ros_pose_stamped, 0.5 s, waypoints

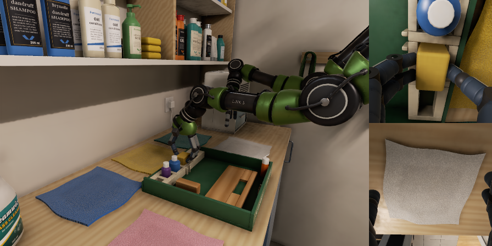R 621 -276 129, 0 0 -100, 9 -100 0, 126, tips 0 -75 146, 12 74 147, -12 74 147. L 697 42 54, 1 -1 -100, 100 -2 1, 31, tips 0 26 145, 12 -23 146, -12 -23 146. Base. Camera 371 696 386, 43 -86 -27, -89 -45 2
right_pose: {position: {x: 0.6205, y: -0.2764, z: 0.1291}, orientation: {x: 0.999, y: 0.044, z: -0.002, w: 0.000}}
right_gripper: {position: 0.1261}
right_thumb: {thumb_x: 0.0000, thumb_y: -0.0748, thumb_z: 0.1456}
right_index: {index_x: 0.0115, index_y: 0.0736, index_z: 0.1467}
right_middle: {middle_x: -0.0115, middle_y: 0.0736, middle_z: 0.1467}
left_pose: {position: {x: 0.6969, y: 0.0420, z: 0.0537}, orientation: {x: 0.715, y: 0.699, z: 0.001, w: 0.004}}
left_gripper: {position: 0.0313}
left_thumb: {thumb_x: 0.0000, thumb_y: 0.0256, thumb_z: 0.1449}
left_index: {index_x: 0.0115, index_y: -0.0228, index_z: 0.1464}
left_middle: {middle_x: -0.0115, middle_y: -0.0227, middle_z: 0.1463}
base: {forward: 0.0000, left: 0.0000, turn_left: 0.000}

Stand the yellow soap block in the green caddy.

right_pose: {position: {x: 0.6205, y: -0.2762, z: 0.1292}, orientation: {x: 0.999, y: 0.044, z: -0.002, w: 0.000}}
left_pose: {position: {x: 0.6965, y: 0.0427, z: 0.0528}, orientation: {x: 0.715, y: 0.699, z: 0.001, w: 0.004}}
left_gripper: {position: 0.0451}
left_thumb: {thumb_x: 0.0000, thumb_y: 0.0331, thumb_z: 0.1452}
left_index: {index_x: 0.0115, index_y: -0.0308, index_z: 0.1465}
left_middle: {middle_x: -0.0115, middle_y: -0.0309, middle_z: 0.1467}
